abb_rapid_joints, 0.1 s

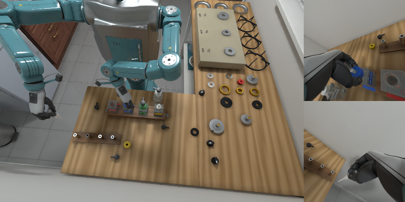R joints 127 45 -119 99 76 -59 64, 583 -241 260, 0 1 -100, 100 -7 0, 0, tips 15 38 124, 24 51 125, 6 56 125. L joints 99 10 -103 107 66 -107 142, 443 54 137, 0 0 -100, -70 -72 0, 32, tips 14 -24 124, 23 -71 125, 6 -71 125. Torso joints 314. Base. Camera 765 232 893, -42 -5 -90, -12 99 1
T_ROB_R: MoveAbsJ [126.6,44.7,-119.3,99.5,76.2,-59.1,63.9], vmax, fine, tool0;
T_ROB_R: g_MoveTo 0.0;
T_ROB_R: Set_thumb [15.0,38.5,124.4];
T_ROB_R: Set_index [24.2,50.7,125.2];
T_ROB_R: Set_middle [6.0,55.6,125.2];
T_ROB_L: MoveAbsJ [98.6,9.5,-103.2,106.8,65.7,-106.9,142.4], vmax, fine, tool0;
T_ROB_L: g_MoveTo 31.8;
T_ROB_L: Set_thumb [14.5,-24.3,123.9];
T_ROB_L: Set_index [22.9,-70.6,125.0];
T_ROB_L: Set_middle [6.4,-71.5,124.8];
Set_torso [313.9];
Set_base [0.0,0.0,0.0];

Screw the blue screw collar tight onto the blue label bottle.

T_ROB_R: MoveAbsJ [126.4,44.6,-119.3,99.4,76.1,-59.1,64.0], vmax, fine, tool0;
T_ROB_R: Set_thumb [14.5,43.7,122.8];
T_ROB_R: Set_index [23.2,48.7,124.9];
T_ROB_R: Set_middle [5.9,51.8,123.3];
T_ROB_L: MoveAbsJ [100.8,13.4,-106.0,113.5,60.0,-99.6,132.3], vmax, fine, tool0;
T_ROB_L: g_MoveTo 16.7;
T_ROB_L: Set_thumb [16.5,-47.4,116.9];
T_ROB_L: Set_index [21.4,-57.6,121.9];
T_ROB_L: Set_middle [6.1,-59.1,120.7];
Set_torso [314.7];
Set_base [-0.2,0.1,0.0];
